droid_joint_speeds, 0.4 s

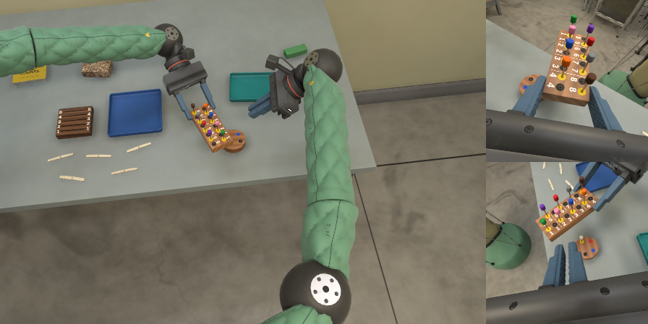R joints 85 0 -80 41 -54 95 -91, 919 205 195, -51 52 -68, 71 70 0, 7. L joints 101 49 -123 72 -13 79 -109, 862 350 128, -26 -83 -50, -95 31 0, 60. Torso joints 637. Camera 407 -262 1074, 37 37 -85, 68 -73 -2

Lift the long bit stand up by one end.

[-0.13, -0.08, 0.13, 0.01, 0.13, -0.25, 0.17, 0.92, -0.06, -0.16, 0.00, -0.30, -0.19, 0.68, -0.39, 0.55, 0.003]
